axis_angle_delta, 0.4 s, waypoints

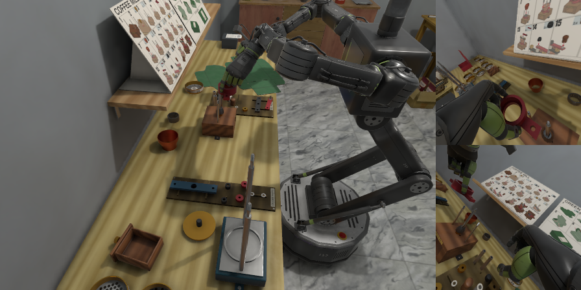R 514 -217 224, 45 23 -86, 77 40 51, 26, tips 15 18 125, 15 75 125, 7 43 74, -10 40 66, -22 39 60. L 545 67 258, 31 -8 -95, -46 -89 -8, 44, tips 15 -6 124, 15 -86 125, 6 -45 63, -10 -42 56, -22 -42 51. Base. Camera 455 977 760, 11 -74 -66, -99 -14 0

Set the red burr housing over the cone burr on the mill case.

right position: 0.0 0.0 0.0; gripper: 2.6; thumb: 0.0 0.0 0.0; index: 0.0 0.0 0.0; middle: 0.0 0.0 0.0; ring: 0.0 0.0 -0.1; little: 0.0 0.0 0.0
left position: 3.7 -6.6 -1.1; rotation: 0.02 -0.07 -1.00 3.9; gripper: 2.9; thumb: 0.1 -2.2 -0.2; index: 0.2 2.0 -0.1; ring: 0.0 0.0 0.0; little: 0.1 0.0 0.0
